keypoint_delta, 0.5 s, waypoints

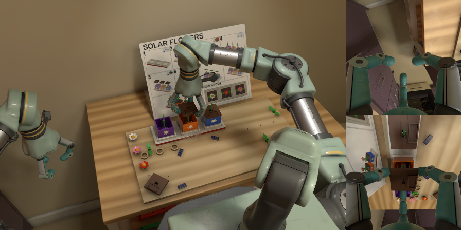R 33 727 719, 0 100 -1, -22 -1 -98, 61, tips 0 -39 141, 35 20 142, -32 18 142. L -365 701 476, 0 100 0, 82 -1 57, 42, tips 0 29 133, 25 -14 133, -25 -14 133. Base. Camera 847, -2 73 69, 100 3 0

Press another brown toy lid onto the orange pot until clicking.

R501519500495500486502500515t500514495i485488495m508494498 L500500500503500503496500498t500500501i501500500m499500500 B500500500
